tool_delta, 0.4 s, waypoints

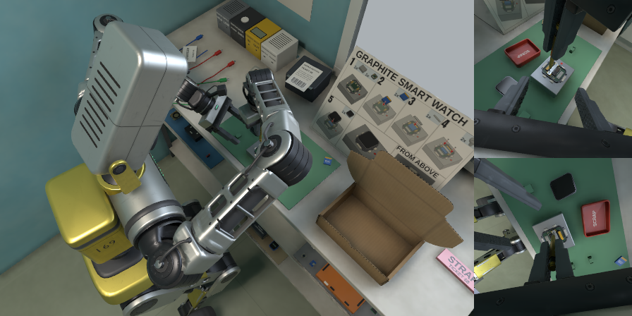R 23 891 613, 0 100 0, 87 0 50, 8. L -37 913 627, 73 62 -29, -38 0 -93, 70. Base. Camera 1017, -4 86 50, 100 5 0

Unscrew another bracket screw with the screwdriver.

R500498502501499442492 L500500500 B500500500
